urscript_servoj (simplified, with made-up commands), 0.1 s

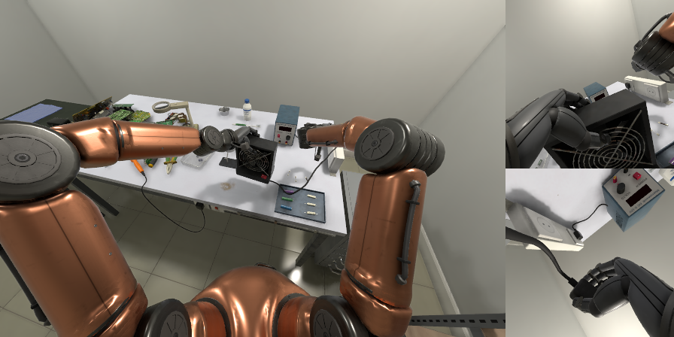R joints 4 42 2 89 -119 60 24, 627 -387 983, 6 -99 -12, 94 10 -32, 30, tips 12 17 104, 18 59 105, 3 59 105, -10 58 102. L joints 13 30 34 111 1 -5 -9, 540 -33 1007, 13 -56 -82, -91 25 -32, 47, tips 13 -8 105, 18 -67 105, 3 -68 105, -11 -69 102. Torso joints 23. Camera 60 -3 1410, 67 -3 -74, -4 -100 0
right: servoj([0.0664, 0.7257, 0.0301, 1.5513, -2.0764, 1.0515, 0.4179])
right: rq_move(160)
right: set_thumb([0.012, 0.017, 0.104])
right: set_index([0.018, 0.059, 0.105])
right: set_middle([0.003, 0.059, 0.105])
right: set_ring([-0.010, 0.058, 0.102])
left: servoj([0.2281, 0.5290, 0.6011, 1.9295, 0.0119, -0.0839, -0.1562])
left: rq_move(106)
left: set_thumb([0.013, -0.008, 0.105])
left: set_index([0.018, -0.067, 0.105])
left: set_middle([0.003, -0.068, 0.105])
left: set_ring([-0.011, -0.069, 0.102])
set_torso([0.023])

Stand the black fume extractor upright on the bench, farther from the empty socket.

right: servoj([0.0823, 0.7293, 0.0496, 1.5500, -2.0868, 1.0657, 0.5786])
right: rq_move(207)
right: set_thumb([0.013, 0.048, 0.093])
right: set_index([0.017, 0.041, 0.100])
right: set_middle([0.003, 0.049, 0.102])
right: set_ring([-0.011, 0.053, 0.101])
left: servoj([0.2627, 0.5559, 0.6263, 1.9617, -0.0110, -0.1240, -0.1659])
left: rq_move(153)
left: set_thumb([0.016, -0.042, 0.096])
left: set_index([0.017, -0.052, 0.103])
left: set_middle([0.004, -0.059, 0.103])
left: set_ring([-0.011, -0.066, 0.102])
